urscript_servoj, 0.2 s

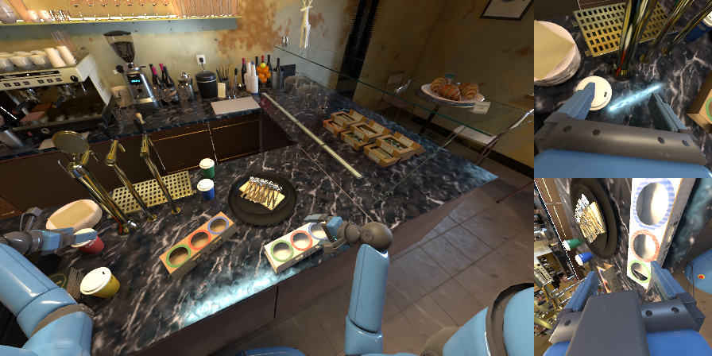R joints 20 -3 132 38 -100 47, 470 -211 1099, 54 46 -71, -54 -45 -71, 94. L joints 56 38 70 39 -93 117, 537 645 1084, 64 -19 -75, -25 -97 3, 94. Torso joints 785. Base. Head -5 43. Camera 113 -6 1716, 72 -6 -69, -8 -100 0
servoj([0.3460, -0.0564, 2.3095, 0.6711, -1.7424, 0.8274]) # right
rq_move(0) # right
servoj([0.9827, 0.6692, 1.2182, 0.6883, -1.6189, 2.0468]) # left
rq_move(0) # left
set_torso([0.785])
set_base([0.000, 0.000, 0.0000])
set_head([-0.0801, 0.7589])

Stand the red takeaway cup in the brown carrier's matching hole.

servoj([0.9694, 0.7860, 1.0055, 0.6197, -1.5063, 2.0339]) # left
set_base([0.000, 0.000, -0.0001])
